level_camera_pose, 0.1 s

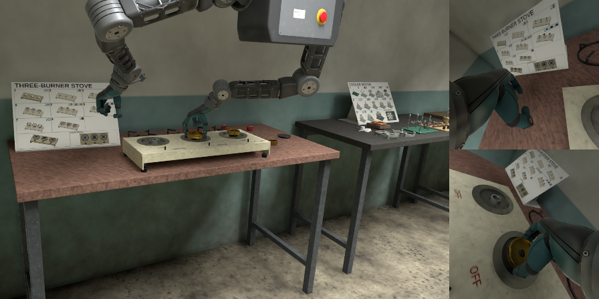R -100 394 1615, 1 100 5, -93 -1 36, 66, tips 14 6 125, 23 87 125, 6 88 125, -10 43 55. L -417 313 1444, 0 100 1, 87 0 -49, 18, tips 17 -24 106, 17 -71 107, 6 -43 74, -10 -40 66. Base. Camera 490, 2 27 96, 100 -6 0
R475598654501600505407499536066t500500500i500500500m500500500r500500500 L396578611500600501587500451018t500500500i500500500m500500500r500500500 B500500500

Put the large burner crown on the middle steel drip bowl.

R475598654501600505407499536068t501498500i500503500m500502500 L396578611500600501587500451019m500500499
